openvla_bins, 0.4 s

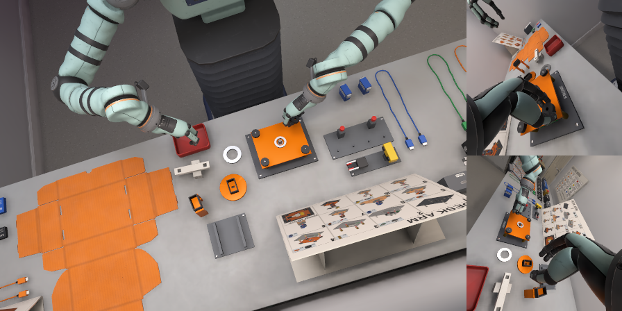R -125 -47 984, 14 32 94, 95 23 -22, 30, tips 13 18 105, 18 61 105, 4 60 105. L 183 -113 1132, 14 32 94, 85 -53 6, 18, tips 13 -24 104, 18 -54 105, 3 -55 105. Base. Camera 1124, -15 -33 -93

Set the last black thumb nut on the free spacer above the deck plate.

128 128 128 128 128 128 96 128 128 128 128 128 128 128 128 128 129 130 134 128 128 128 12 128 128 128 128 128 128 128 128 128 128 128 128
